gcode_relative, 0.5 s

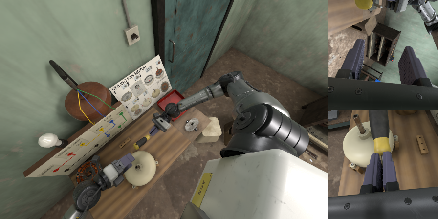R 346 -171 993, 22 92 -32, 97 -23 0, 5. L 340 5 1095, -20 -86 -46, -10 -45 89, 55. Base. Camera 193 -52 1674, 23 -37 -90, -85 -53 0

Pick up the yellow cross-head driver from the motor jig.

T1 G91 G1 X-36.1 Y34.2 Z44.1 A7.1 B-1.7 C-0.3 S0.0
